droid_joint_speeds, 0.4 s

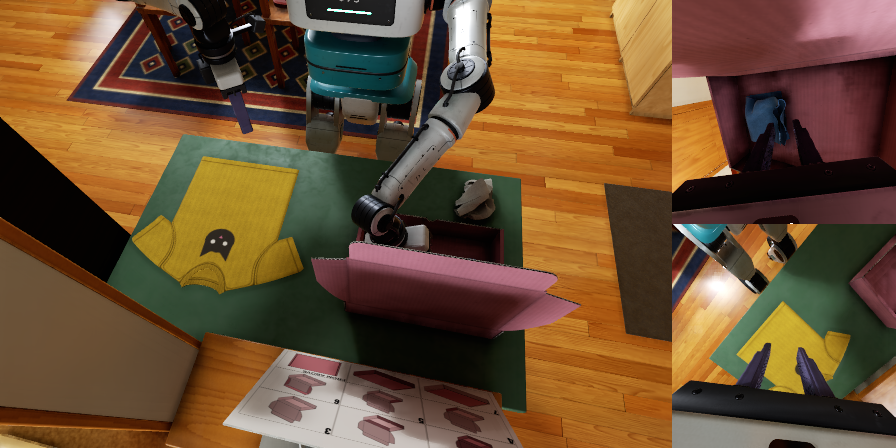R joints 114 45 -93 109 -70 98 -61, 410 -190 272, 0 0 -100, 82 57 0, 48. L joints 91 8 -118 42 90 -89 39, 607 257 70, -4 45 -89, 8 -89 -46, 33. Torso joints 327. Base. Camera 968 180 903, -46 -15 -87, -22 97 -5

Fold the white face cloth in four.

[0.00, 0.00, 0.00, 0.00, 0.00, 0.00, 0.00, 0.62, 0.17, 0.32, 0.16, 0.40, 0.09, 0.03, -0.01, 0.70, 0.000, 0.000, 0.000, 0.000]
